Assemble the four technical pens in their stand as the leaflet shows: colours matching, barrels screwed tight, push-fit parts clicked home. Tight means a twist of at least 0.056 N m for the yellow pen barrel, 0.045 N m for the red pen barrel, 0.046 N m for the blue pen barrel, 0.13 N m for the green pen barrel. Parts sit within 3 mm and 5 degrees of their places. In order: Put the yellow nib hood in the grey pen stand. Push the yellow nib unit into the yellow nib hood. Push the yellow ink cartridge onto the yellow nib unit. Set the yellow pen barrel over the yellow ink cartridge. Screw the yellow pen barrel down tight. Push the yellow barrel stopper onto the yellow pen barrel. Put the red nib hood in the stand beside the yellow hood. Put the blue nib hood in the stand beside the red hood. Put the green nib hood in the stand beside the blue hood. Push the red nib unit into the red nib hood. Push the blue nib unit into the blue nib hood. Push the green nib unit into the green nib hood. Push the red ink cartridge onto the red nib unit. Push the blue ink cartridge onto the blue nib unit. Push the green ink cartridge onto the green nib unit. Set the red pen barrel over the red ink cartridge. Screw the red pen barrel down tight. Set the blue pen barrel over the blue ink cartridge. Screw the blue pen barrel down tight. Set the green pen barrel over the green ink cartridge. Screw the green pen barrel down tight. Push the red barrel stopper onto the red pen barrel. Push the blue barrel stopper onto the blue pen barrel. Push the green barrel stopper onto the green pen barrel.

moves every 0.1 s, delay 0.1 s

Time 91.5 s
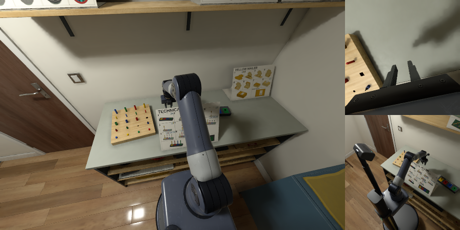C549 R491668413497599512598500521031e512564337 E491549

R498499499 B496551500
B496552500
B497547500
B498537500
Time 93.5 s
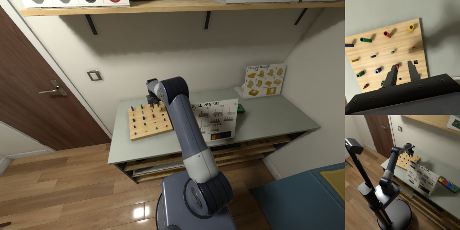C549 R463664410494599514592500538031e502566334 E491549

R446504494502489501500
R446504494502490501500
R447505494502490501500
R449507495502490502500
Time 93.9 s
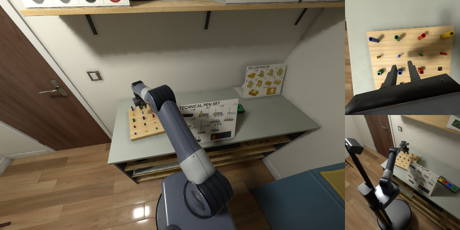C549 R442666408491598516586499551031e490575333 E491549

R454510495501491502500
R462513496501492501500
R475514497501495501500
R488512498
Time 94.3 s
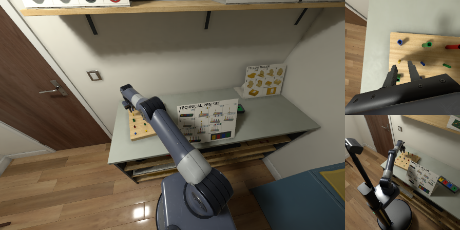C549 R421671406488598516578500563031e480589333 E491549

R497506499
R500502499
hold
hold
R501498499500499500500
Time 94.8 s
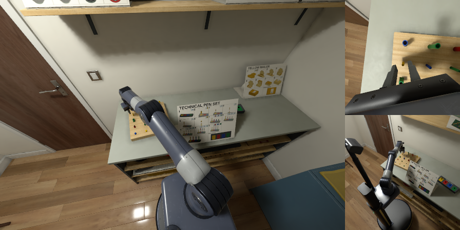C549 R418674405487598516577500564031e478594333 E491549

hold
hold
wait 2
R501509500
R501519500
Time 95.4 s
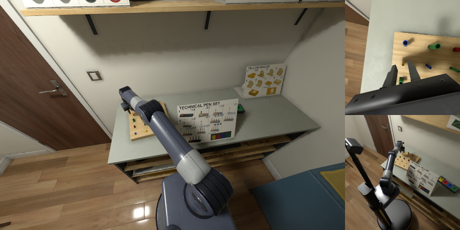C549 R418674405487598516577500564031e478594333 E491549

R501520500
R501514499
R501507499
hold
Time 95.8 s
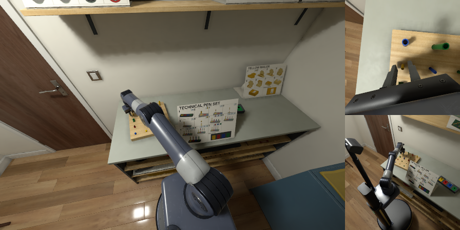C549 R418682405487598516577500564031e478599334 E491549

hold
R501499499500500500470
hold
hold
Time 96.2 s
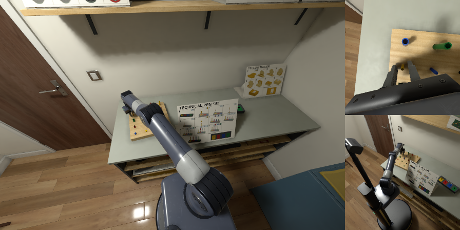C549 R418683405487598516577500564026e477599334 E491549

R501498499
hold
hold
hold
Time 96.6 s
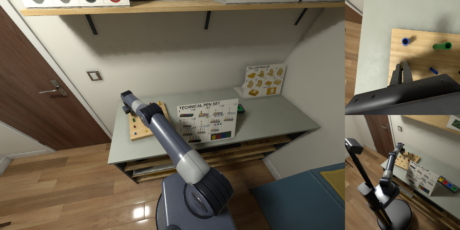C549 R418683405487598516577500564007e477599334 E491549

hold
R501489499
R503478499
R511474500500502501500
R521477502500503500500
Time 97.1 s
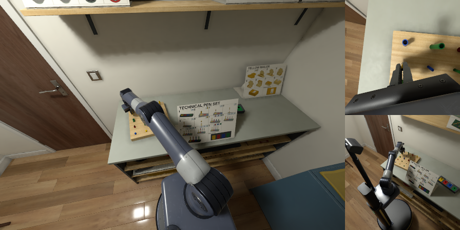C549 R418677405487598516577500564007e478596334 E491549

R533481504500504500500
R543487504500506500500
R550492505500507500500
R554494506500507500500
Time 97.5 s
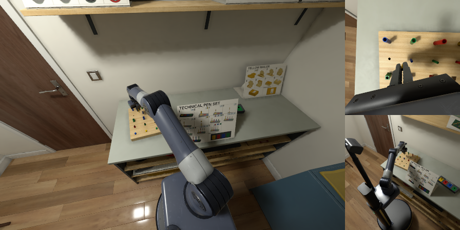C549 R434670407488598517582500558007e485581333 E491549

R556495506500508500500
R555495505500508500500
R555495505500508499500
R556495506500508499500
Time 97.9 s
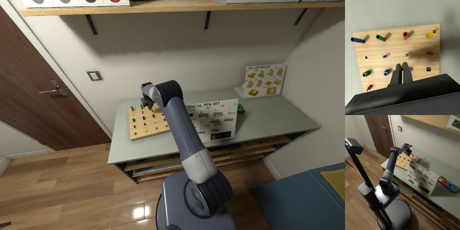C549 R458668411490598519588500548007e497570334 E491549

R556496506500508500500
R556495506500507500500
R556495506500507500500
R555496506500508500500
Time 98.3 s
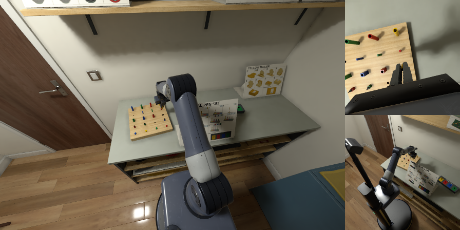C549 R479667414492598520592500539007e509563335 E491549

R555495506500508500500
R555496506500508499500
R556495506500508499500
R555496506500507500500
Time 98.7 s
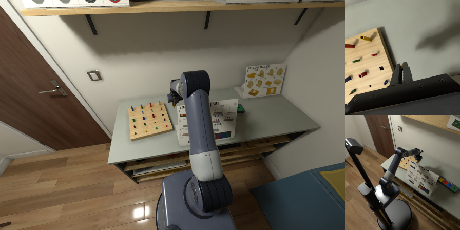C549 R506665417495598520597500526007e521560336 E491549

R555496506500508500500
R555496506500508500500
R555495505500508499500
R554495505500508499500
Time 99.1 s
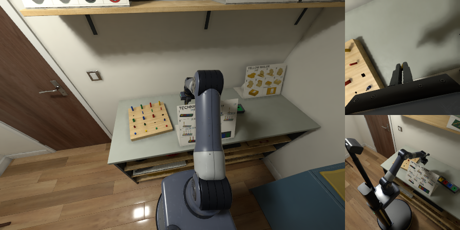C549 R530663421497598521599501514007e532560337 E491549

R555495506500508500500
R555496506500507500500
R555496505500507500500
R554496505500508500500
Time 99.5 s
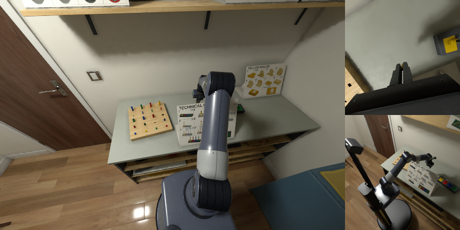C549 R554662424499598521600500503007e543562338 E491549

R554495506500508499500
R554495506500508499500
R554496505501508500500
R553498505501508500500
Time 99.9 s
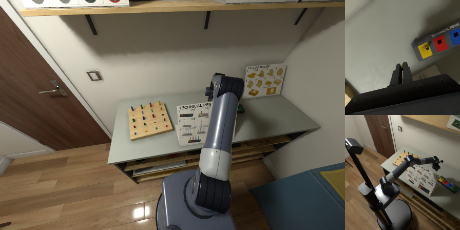C549 R578660427502598520600500490007e555568340 E491549

R548502505500507499500
R542507504500506499500
R527511502
R512511501501502500500
